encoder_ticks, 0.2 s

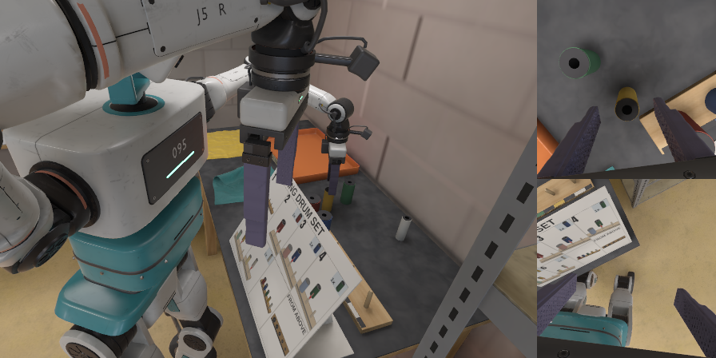R joints 147 28 -108 96 140 -98 63, 355 -113 438, 0 0 -100, 0 -100 0, 128. L joints 109 81 -119 101 -91 77 -150, 412 468 107, 5 1 -100, 18 -98 0, 70. Torso joints 385. Base. Camera 440 -461 714, -21 81 -55, 96 28 5
3717,2369,823,3140,3636,938,2767,128,3285,2972,695,3202,1014,2921,345,70,385,0,0,2048

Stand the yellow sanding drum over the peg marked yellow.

3717,2368,823,3139,3636,938,2767,128,3251,2964,684,3196,1003,2878,349,70,385,0,0,2048
